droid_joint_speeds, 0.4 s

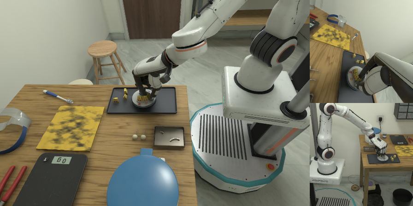R joints -37 1 129 -66 45 84, 510 214 46, 4 0 -100, 95 -30 4, 1, tips 22 50 177, 23 81 178, 9 62 96, -14 59 86, -30 58 77. Torso joints 349. Base. Camera 355 658 528, 18 -63 -76, -97 -22 -5

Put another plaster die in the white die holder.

[0.00, 0.00, 0.00, 0.00, 0.00, 0.01, 0.95, -0.001, -0.018, 0.002, -0.002, 0.015, 0.001, 0.000, 0.000, 0.000, 0.000, 0.000, 0.000, 0.000, 0.000, 0.000, 0.000, 0.000, 0.000, 0.000]
